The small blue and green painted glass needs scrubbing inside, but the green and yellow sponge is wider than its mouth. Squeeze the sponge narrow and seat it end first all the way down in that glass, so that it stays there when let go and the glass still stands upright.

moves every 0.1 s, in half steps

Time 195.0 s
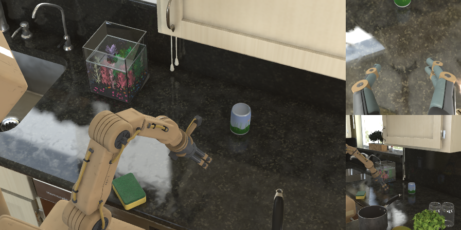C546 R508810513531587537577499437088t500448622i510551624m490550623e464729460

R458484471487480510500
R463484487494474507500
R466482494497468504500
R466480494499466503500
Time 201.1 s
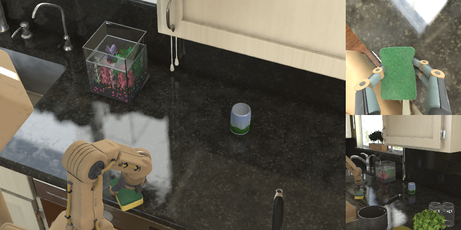C546 R464824496480591537588500548047t500461622i510523624m490523624e451736445

Rt500532493i500484494m500484494
Rt500534490i500480492m500479492
Rt500529490i500479493m500478492
Rt500524490i500480493m500479492
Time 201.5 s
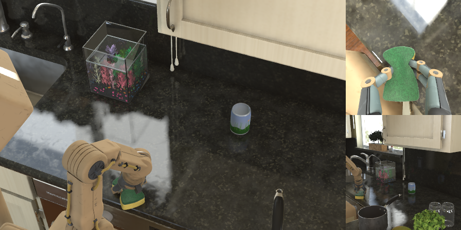C546 R464824496480591537588500548019t500481620i510514621m490515621e451736445

Rt500522491m500480493
Ri500482493m500481493
Rt500522491m500481493
Ri500482493
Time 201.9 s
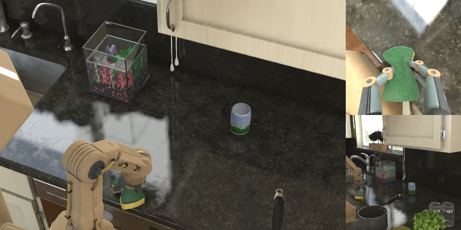C546 R464824496480591537588500548016t500482620i510512621m490513622e451736445

Rm500481492
Rt500522490i500482492m500480491
Ri500481492
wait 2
R503496501m500480491
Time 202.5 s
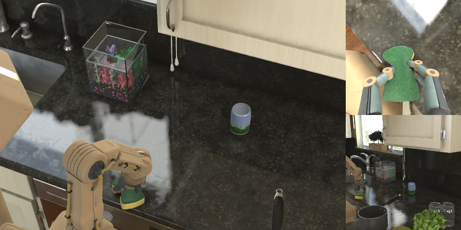C546 R464824496480591537588500548015t500482620i510511622m490512622e451736445

R503486501e500484500
R502470499t500523489e501468502
R502456499e499458498
R503448501i500481491e495456494
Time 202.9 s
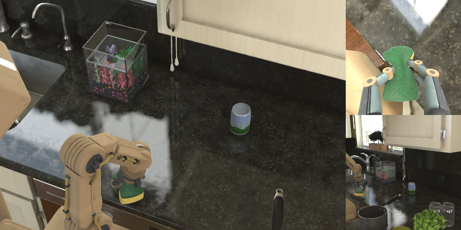C546 R464816496480591537588500548015t500482620i510511622m490512622e450730445

R503450501e496458495
R503458501e500460500
R503462501e501460502
R503460501e501460502
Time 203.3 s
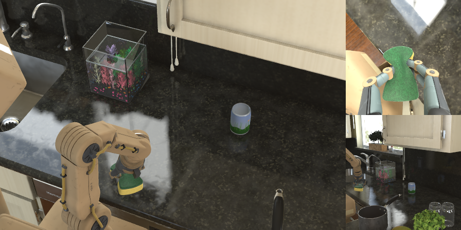C546 R464806496480591537588500548015t500482620i510511622m490512622e450721444

R503460501e501458502
R503466501e504458505
R503478501e506466508
hold
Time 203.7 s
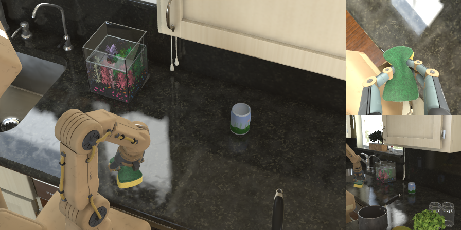C546 R464800496480591537588500548015t500482620i510511622m490512622e450713445

hold
hold
hold
R510494502498496496500
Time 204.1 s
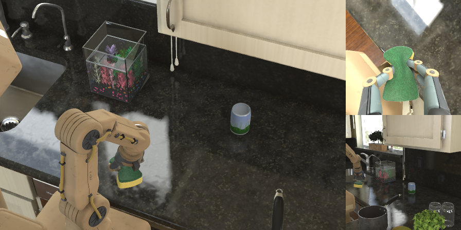C546 R464800496480591537588500548015t500482620i510511622m490512622e451712445

R520486506498492490500
R536478510496488482500
R546472513493482477500
R554470516492480473500
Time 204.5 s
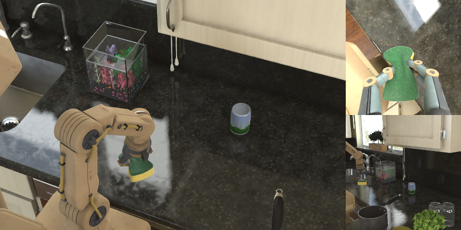C546 R472795498489594532581490558015t500482620i510511622m490512622e450712445

R560474518493478470500
R561480522493478470500
R562486524492478469500
R562492524492478469500
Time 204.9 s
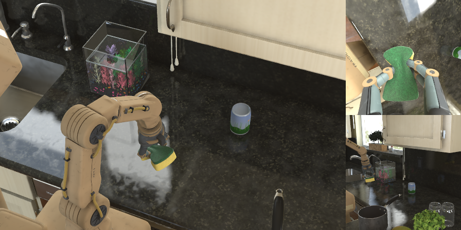C546 R485791503506597525566477571014t500482620i510511622m490512622e453713449

R562496524493476470500
R563500525493476470500
R563500530494478468500
R562500533494478468500
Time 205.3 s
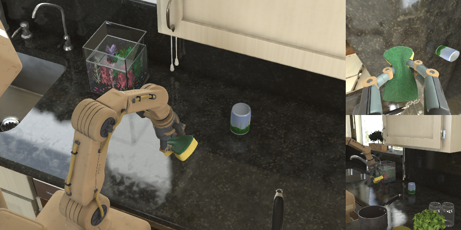C546 R499790509524594522546469583014t500482620i510511622m490512622e457715456

R562502533492476469500
R561502535492476469500
R559502536494478468500
R557502537494478468500
